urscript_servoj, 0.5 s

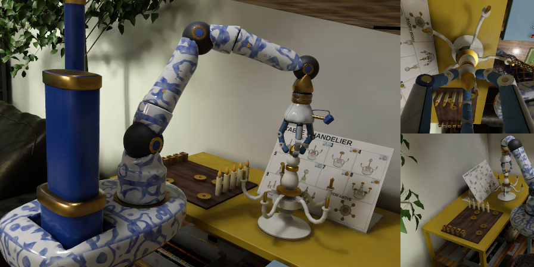R joints 0 27 -52 91 22 73 153, 425 -284 266, 0 0 -100, -89 46 0, 37, tips 0 -27 146, 23 13 147, -23 13 147. Torso joints 508. Base. Camera -631 -772 582, 75 62 -25, 65 -76 7
servoj([0.0027, 0.4659, -0.9015, 1.5834, 0.3757, 1.2736, 2.6617])
rq_move(189)
set_thumb([0.000, -0.027, 0.146])
set_index([0.023, 0.013, 0.147])
set_middle([-0.023, 0.013, 0.147])
set_torso([0.508])
set_base([0.000, 0.000, 0.0000])

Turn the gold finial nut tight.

servoj([0.1446, 0.4051, -0.6862, 1.5795, 0.2663, 1.2498, 1.7498])
rq_move(188)
